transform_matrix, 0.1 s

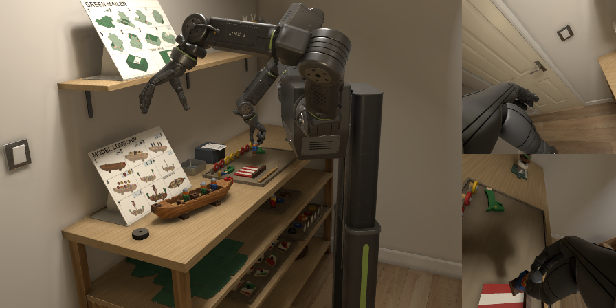R 178 -625 978, 16 4 -99, -87 -47 -16, 16, tips 13 24 104, 20 53 105, 5 53 105, -8 35 49, -18 34 45. L 474 313 1354, 0 0 -100, -100 0 0, 81, tips 13 10 103, 18 -89 104, 3 -90 105, -11 -90 102, -24 -88 86. Base. Camera 347 1400 1574, -2 -95 -30, -100 4 -4
right matrix: 0.472 -0.867 0.158 0.178 -0.881 -0.472 0.037 -0.625 0.042 -0.157 -0.987 0.978; gripper: 0.016; thumb: 0.013 0.024 0.104; index: 0.020 0.053 0.105; middle: 0.005 0.053 0.105; ring: -0.008 0.035 0.049; little: -0.018 0.034 0.045
left matrix: 0.001 -1.000 -0.002 0.474 -1.000 -0.001 0.001 0.313 -0.001 0.002 -1.000 1.354; gripper: 0.081; thumb: 0.013 0.010 0.103; index: 0.018 -0.089 0.104; middle: 0.003 -0.090 0.105; ring: -0.011 -0.090 0.102; little: -0.024 -0.088 0.086
base: 0.000 0.000 0.000

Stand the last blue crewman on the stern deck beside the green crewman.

right matrix: 0.719 -0.628 0.299 0.255 -0.683 -0.719 0.132 -0.600 0.132 -0.299 -0.945 0.977; gripper: 0.001; thumb: 0.013 0.032 0.102; index: 0.019 0.049 0.104; middle: 0.005 0.048 0.103; ring: -0.009 0.035 0.049; little: -0.018 0.035 0.043
left matrix: 0.001 -1.000 -0.002 0.474 -1.000 -0.001 -0.001 0.313 0.001 0.002 -1.000 1.354
